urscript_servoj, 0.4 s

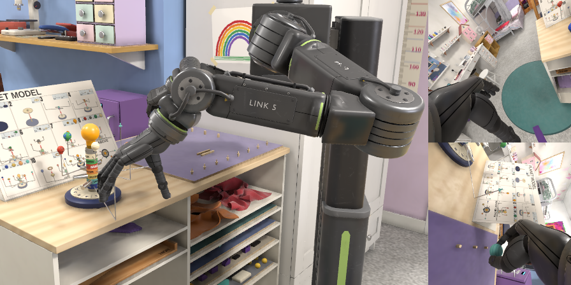R joints -4 43 -1 128 19 -75 -8, 460 -344 158, 20 -46 -86, 92 38 0, 11, tips 13 23 104, 13 55 105, 5 37 53, -9 36 47, -18 35 43. L joints 115 134 -113 134 66 -62 14, 287 471 217, 0 0 -100, -99 -17 0, 81, tips 13 10 103, 18 -89 104, 3 -90 105, -11 -90 102, -24 -88 86. Torso joints 809. Base. Camera 57 1223 525, 13 -95 -27, -99 -14 2
servoj([-0.0654, 0.7434, -0.0116, 2.2285, 0.3402, -1.3119, -0.1342]) # right
rq_move(221) # right
set_thumb([0.013, 0.023, 0.104]) # right
set_index([0.013, 0.055, 0.105]) # right
set_middle([0.005, 0.037, 0.053]) # right
set_ring([-0.009, 0.036, 0.047]) # right
set_little([-0.018, 0.035, 0.043]) # right
servoj([2.0006, 2.3430, -1.9678, 2.3440, 1.1554, -1.0856, 0.2382]) # left
rq_move(0) # left
set_thumb([0.013, 0.010, 0.103]) # left
set_index([0.018, -0.089, 0.104]) # left
set_middle([0.003, -0.090, 0.105]) # left
set_ring([-0.011, -0.090, 0.102]) # left
set_little([-0.024, -0.088, 0.086]) # left
set_torso([0.809])
set_base([0.000, 0.000, 0.0000])

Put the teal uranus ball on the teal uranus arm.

servoj([0.3769, 0.8050, -0.4253, 2.1040, 0.5138, -1.2869, -0.1573]) # right
rq_move(255) # right
set_thumb([0.013, 0.036, 0.100]) # right
set_index([0.015, 0.041, 0.101]) # right
set_ring([-0.009, 0.037, 0.047]) # right
servoj([2.0007, 2.3429, -1.9670, 2.3431, 1.1573, -1.0859, 0.2372]) # left
set_base([0.000, 0.000, 0.0002])
